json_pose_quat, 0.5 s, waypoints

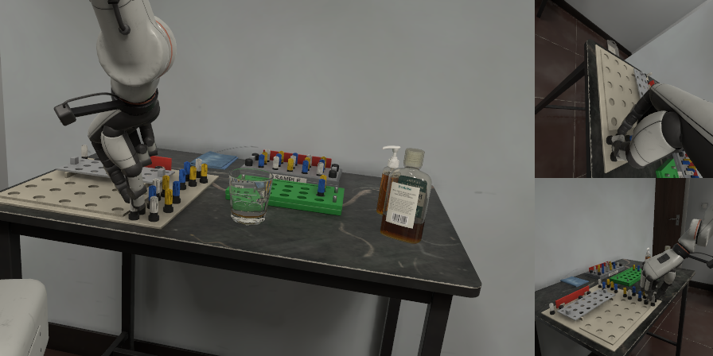R 541 -178 800, 14 -27 -95, 89 45 0, 2, tips 22 49 177, 23 82 179, 9 62 105, -14 57 94, -30 55 84. Base. Camera -288 -203 1078, 93 -24 -27, -22 -97 9
{"arm": {"position": [0.541, -0.178, 0.800], "rotation": [0.132, 0.517, 0.842, -0.079], "gripper": 0.002, "thumb": [0.022, 0.049, 0.177], "index": [0.023, 0.082, 0.179], "middle": [0.009, 0.062, 0.105], "ring": [-0.014, 0.057, 0.094], "little": [-0.030, 0.055, 0.084]}, "base": [0.000, 0.000, 0.000]}

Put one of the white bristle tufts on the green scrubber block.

{"arm": {"position": [0.542, -0.178, 0.808], "gripper": 0.000, "thumb": [0.022, 0.055, 0.176], "index": [0.024, 0.076, 0.178], "middle": [0.009, 0.062, 0.101], "ring": [-0.014, 0.057, 0.089], "little": [-0.030, 0.056, 0.081]}}
